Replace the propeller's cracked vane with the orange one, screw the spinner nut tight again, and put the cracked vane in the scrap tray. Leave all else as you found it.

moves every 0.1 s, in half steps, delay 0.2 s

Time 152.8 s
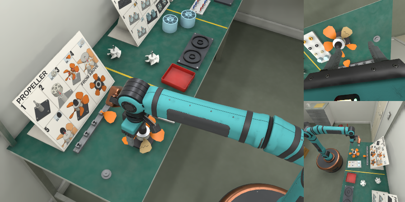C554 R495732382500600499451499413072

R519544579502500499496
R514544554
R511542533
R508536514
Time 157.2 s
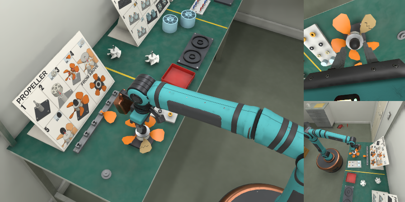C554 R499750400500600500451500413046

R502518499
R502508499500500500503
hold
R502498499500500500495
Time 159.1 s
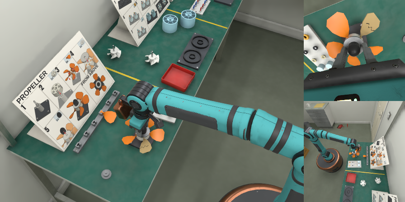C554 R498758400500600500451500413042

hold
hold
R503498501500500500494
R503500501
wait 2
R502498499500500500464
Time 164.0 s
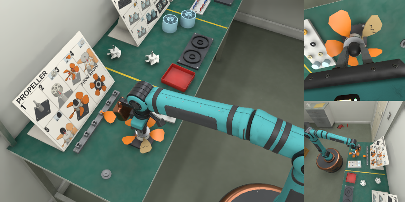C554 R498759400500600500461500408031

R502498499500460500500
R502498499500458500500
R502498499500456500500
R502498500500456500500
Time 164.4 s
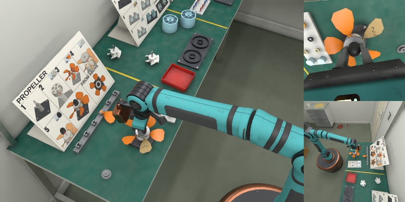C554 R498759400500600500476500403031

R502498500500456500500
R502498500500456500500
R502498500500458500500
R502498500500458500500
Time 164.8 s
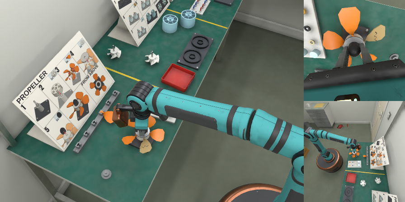C554 R498759400500600500499500400031

R502496500500458500500
R502496500500456500500
R502496500500456500500
R502496500500456500500
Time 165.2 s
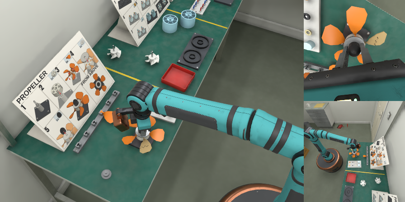C554 R498759400500600500522500402031

R503496499500458500500
R503496499500458500500
R501496498500458500500
R501496498500464500500
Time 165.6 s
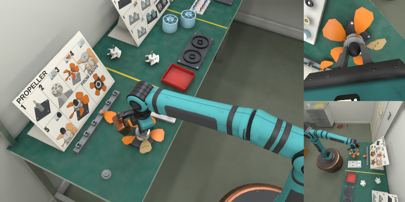C554 R498759400500600500544500410031

R501496498500476500500
hold
hold
hold
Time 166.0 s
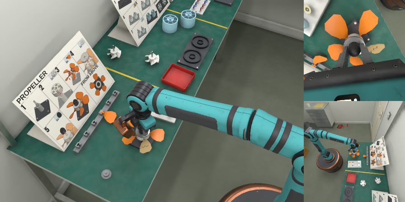C554 R498759400500600500559500419031

hold
R503496500500486500500
R503496500500460500500
R503496500500436500500
R501496498500422500500
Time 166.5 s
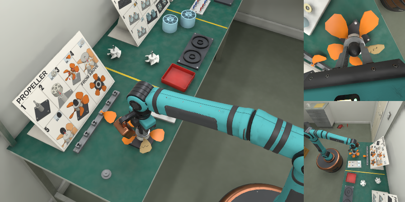C554 R498759400500600500565500424031

R501496499500416500500
R502496499500414500500
R502496499500414500500
R502496499500414500500
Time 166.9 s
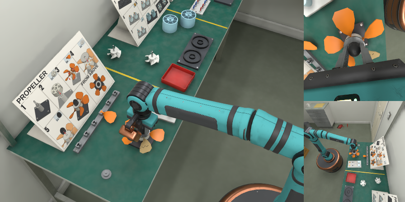C554 R498759399500600500588500453031

R502496499500414500500
R502496500500414500500
R502496500500414500500
R502496500500414500500
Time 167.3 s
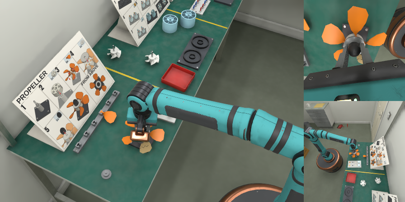C554 R498759399500600500600500497031

R502496500500428500500
R502496501500452500500
hold
hold
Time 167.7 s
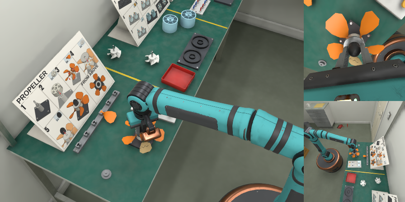C554 R499759399500600500591500542031

hold
hold
R503498499500500500500
R503496499
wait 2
R502494501
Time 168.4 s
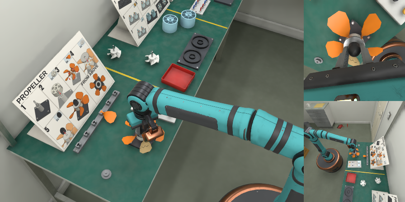C554 R499759399500600500589500546031

R503498499
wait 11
R500498500
hold
hold
hold
hold
R501498498500500500517
hold
hold
hold
hold
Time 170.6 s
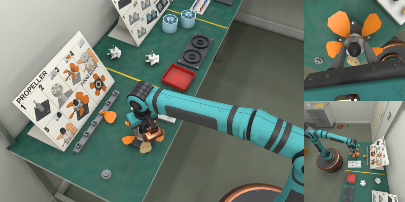C554 R498759399500600500589500546048

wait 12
R502498501500510500500
R502498501500534500500
R502498501500558500500
R502498501500576500500
R502496501500584500500
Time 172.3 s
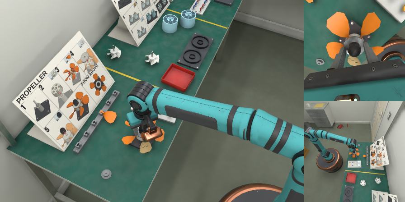C554 R498759400500600500594500534048

R502496500500586500500
R502496500500586502500
R502498498500586502500
R502498498500586502500
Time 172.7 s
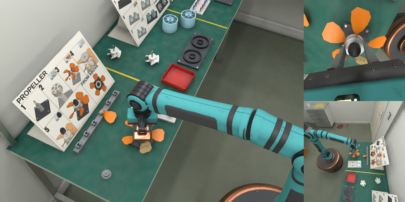C554 R499758400500600500600500495048

R502498498500586500500
R502498499500586500500
R500498500500586500500
R502498499500586500500
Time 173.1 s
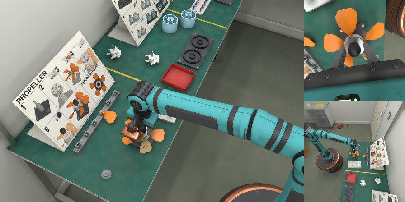C554 R499759400500600500584500446048

R502498499500586500500
R501498499500586500500
R503498500502586501500
R503498499502586501500
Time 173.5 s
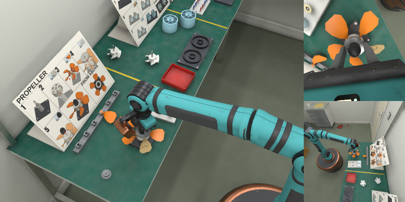C554 R498759400500600500556500417048

R503496499502586501500
R501496498500586500500
R500498500500586500500
R500498500500586500500
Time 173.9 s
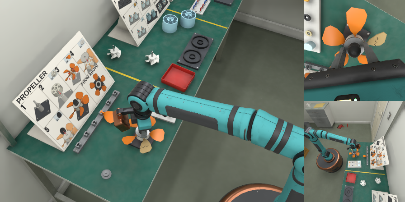C554 R499759400500600501512501401048

R502498500500586500500
R502498500500586500500
R502498499500586500500
R502498499501586502500
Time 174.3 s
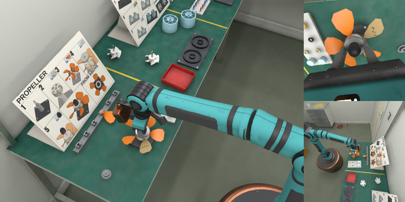C554 R498759400500600500466500406048

R502498499501586502500
R502496499501586502500
R501496499500576500500
R501498498500552500500
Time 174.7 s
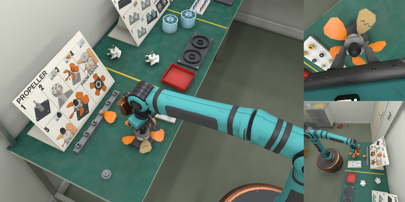C554 R499759400500600501424500435048

R501498498
hold
hold
hold
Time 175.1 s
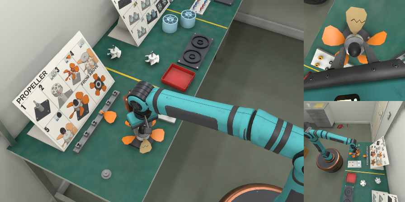C554 R498759400500600500411500454048

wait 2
R501498498500500500494
hold
R501498498500500500494
hold
R503498499500500500494
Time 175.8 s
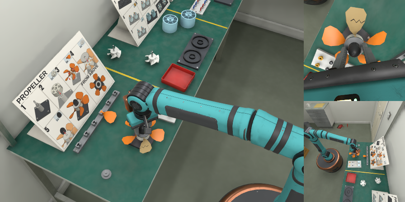C554 R498759400500600501411500454042

hold
R501498498500500500494
hold
hold
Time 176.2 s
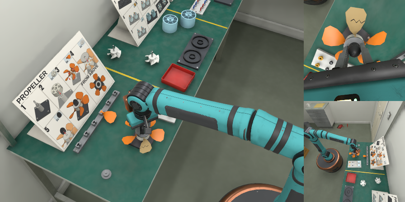C554 R498759400500600501411500454032

hold
hold
hold
hold
hold
hold
hold
hold
hold
R503498499
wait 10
R501496498500488500500
R503496499500458500500
R503496499500426500500
R503496499500402500500
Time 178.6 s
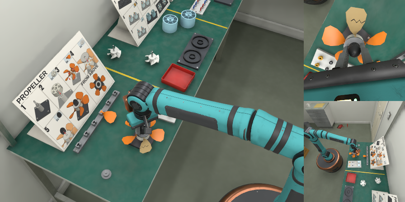C554 R498759400500600501414500449031

R503496500500392500500
R501496499500390500500
R502496499500388500500
R502496499500388500500
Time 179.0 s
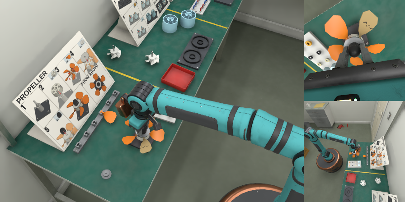C554 R498759400500600500446500416031

R502496499500388500500
R502496500500390500500
R502496500500390500500
R502496500500390500500
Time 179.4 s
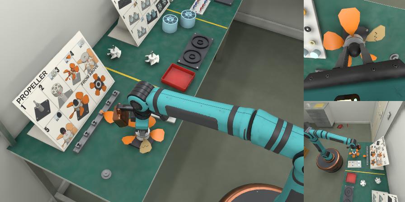C554 R498759400500600500510500401031

R502496500500388500500
R500496500500388500500
R500496500500388500500
R500496500500388500500
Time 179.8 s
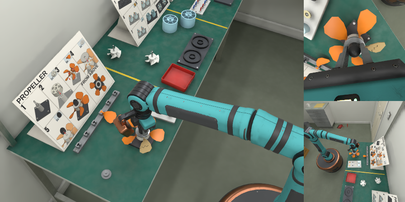C554 R498759400499600500558500419031

R502496499500390500500
R502496499500390500500
R502496499502390499500
R502496499502388499500
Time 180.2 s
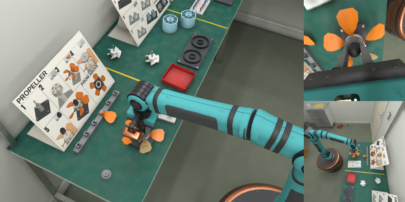C554 R498758400500600500596500473031

R502496500500388500500
R502496498500400500500
R502496498500432500500
hold
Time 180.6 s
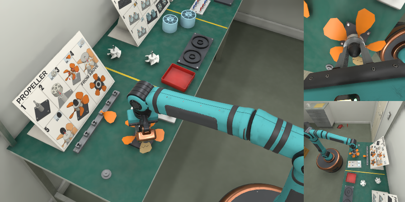C554 R498758400500600500597500525031

hold
hold
hold
hold
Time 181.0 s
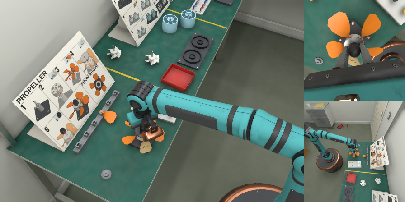C554 R498758400500600500589500545031

hold
hold
hold
R501494498
hold
hold
R501498498
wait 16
R501498498500500500517
hold
hold
hold
hold
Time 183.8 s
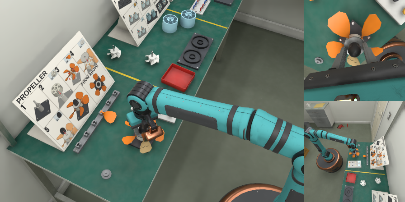C554 R498758400500600500589500546048

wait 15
R502496501
hold
hold
hold
hold
R501498498500514500500
R501498498500538500500
R501498498500562500500
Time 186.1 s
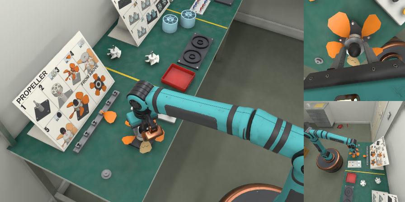C554 R498758400500600500589500545048

R503498499500578500500
R503498499500584500500
R502498498500586500500
R502496498500586502500
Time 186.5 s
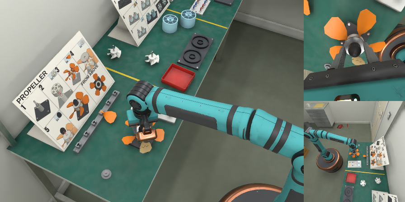C554 R498758400500600500599500516048

R502496498500586502500
R502496498500586502500
R502498500500586500500
R502498499500586500500
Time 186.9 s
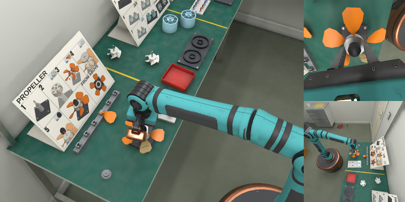C554 R498758400499600500595500470048

R502498499500586500500
R502498499500586500500
R502498499500586500500
R503498500500586500500
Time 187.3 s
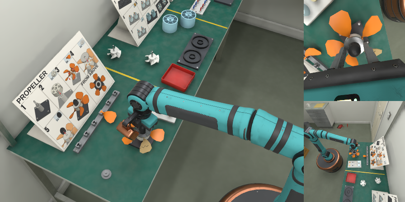C554 R498758400500600500572500430048

R502498501502586501500
R502498501502586501500
R501498498502586501500
R501498498500586500500
